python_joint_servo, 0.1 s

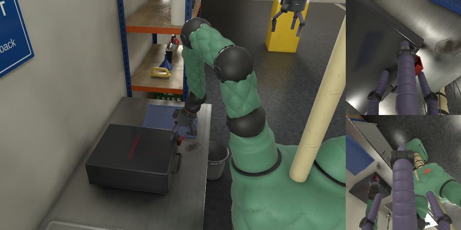R joints -33 25 6 69 -17 92 34, 495 4 598, 0 0 -100, 0 -100 0, 102. L joints 33 -2 58 99 -91 34 110, 325 438 130, 0 37 -93, 86 -47 -19, 68. Torso joints 459. Camera -661 302 927, 82 13 -56, 16 -99 0
right.servo_j([-0.584, 0.431, 0.097, 1.196, -0.291, 1.614, 0.601])
right.gripper.move(0.102)
left.servo_j([0.578, -0.040, 1.019, 1.728, -1.596, 0.589, 1.927])
left.gripper.move(0.068)
torso.move(0.459)

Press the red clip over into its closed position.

right.servo_j([-0.584, 0.433, 0.097, 1.194, -0.291, 1.615, 0.600])
left.servo_j([0.644, 0.039, 0.887, 1.755, -1.447, 0.480, 1.733])
